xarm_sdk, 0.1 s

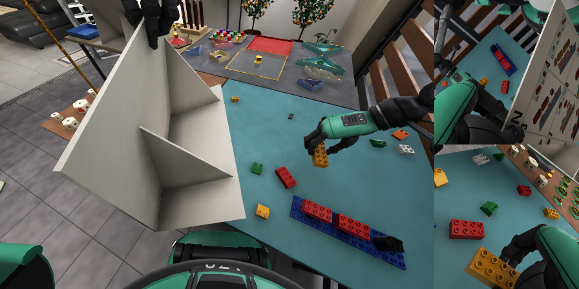R 407 -280 862, 1 -1 -100, 18 98 0, 26, tips 15 25 124, 23 66 125, 7 66 125, -10 42 56, -22 42 51. L 400 107 1150, 8 15 -99, 47 87 17, 0, tips 25 -41 124, 23 -54 127, 5 -43 120, -10 -43 56, -22 -42 51. Base. Head 3 44. Camera 163 4 1224, 57 4 -82, 5 -100 -1
right.set_servo_cartesian([406.7, -280.0, 861.6, -179.7, 0.4, 169.5])
right.set_gripper_position(227)
right.move_thumb(15.0, 25.0, 124.3)
right.move_index(23.4, 65.8, 125.2)
right.move_middle(6.7, 65.6, 125.3)
right.move_ring(-9.7, 42.1, 55.8)
right.move_little(-22.0, 41.9, 50.7)
left.set_servo_cartesian([399.9, 107.3, 1150.1, 170.1, 0.1, 151.8])
left.set_gripper_position(0)
left.move_thumb(24.9, -40.8, 124.0)
left.move_index(23.5, -53.6, 126.6)
left.move_middle(5.5, -42.7, 119.9)
left.move_ring(-10.5, -43.4, 55.7)
left.move_little(-22.0, -41.5, 51.2)
base.move(0.0, 0.0, 0.0)
head.move(3.0, 44.0)

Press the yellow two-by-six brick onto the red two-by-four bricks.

right.set_servo_cartesian([364.0, -297.2, 866.2, -179.6, -0.1, 185.2])
right.set_gripper_position(98)
right.move_thumb(18.1, 53.8, 114.4)
right.move_index(21.7, 52.0, 121.0)
right.move_middle(5.3, 51.2, 119.3)
right.move_ring(-9.9, 41.9, 56.4)
right.move_little(-21.7, 41.9, 50.6)
left.set_servo_cartesian([399.8, 107.3, 1151.0, 170.1, 0.0, 151.8])
left.move_thumb(8.0, -67.0, 110.7)
left.move_index(20.8, -40.2, 121.5)
left.move_middle(4.1, -33.8, 113.2)
left.move_ring(-10.3, -42.9, 55.8)
left.move_little(-21.2, -40.6, 52.0)
base.move(0.1, 0.0, 0.0)
